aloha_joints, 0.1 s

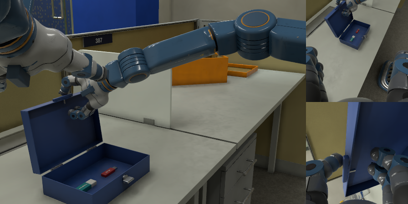R joints 6 77 39 54 62 -25 65, 801 -6 212, 84 20 -51, -49 -11 -86, 39, tips 0 -32 116, 15 29 117, -15 30 117. L joints 32 20 -2 87 43 74 -21, 496 337 389, 41 -73 -54, -87 -50 2, 115, tips 0 72 116, 15 -71 117, -15 -71 117. Torso joints 178. Camera 114 666 491, 51 -81 -29, -85 -53 0
[0.562, 0.351, -0.038, 1.511, 0.752, 1.298, -0.372, 1.00, 0.000, 0.072, 0.116, 0.015, -0.071, 0.117, -0.015, -0.071, 0.117, 0.109, 1.348, 0.689, 0.947, 1.078, -0.440, 1.137, 0.34, 0.000, -0.032, 0.116, 0.015, 0.029, 0.117, -0.015, 0.030, 0.117, 0.178]

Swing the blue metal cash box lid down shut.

[0.562, 0.351, -0.038, 1.511, 0.752, 1.298, -0.372, 1.00, 0.000, 0.072, 0.116, 0.015, -0.071, 0.117, -0.015, -0.071, 0.117, 0.152, 1.248, 0.698, 1.173, 1.002, -0.539, 1.275, 0.33, 0.000, -0.031, 0.116, 0.015, 0.030, 0.118, -0.015, 0.030, 0.118, 0.178]
